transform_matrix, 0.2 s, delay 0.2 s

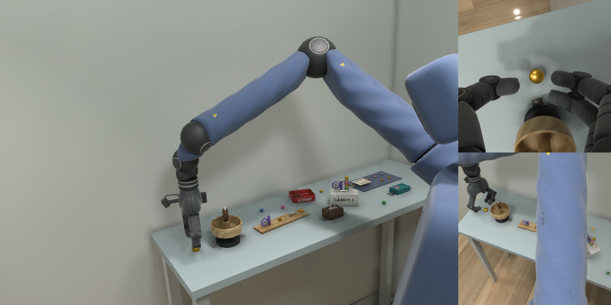R 751 120 890, 0 1 -100, 81 -59 0, 40, tips 0 -32 159, 15 31 160, -15 30 160. Camera -81 794 1505, 66 -68 -30, -73 -67 -8
matrix: 0.585 0.811 0.005 0.751 0.811 -0.585 0.008 0.120 0.009 -0.001 -1.000 0.890; gripper: 0.040; thumb: 0.000 -0.032 0.159; index: 0.015 0.031 0.160; middle: -0.015 0.030 0.160

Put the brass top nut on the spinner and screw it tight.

matrix: 0.586 0.810 0.004 0.752 0.810 -0.586 0.009 0.120 0.010 -0.002 -1.000 0.857; middle: -0.015 0.031 0.160
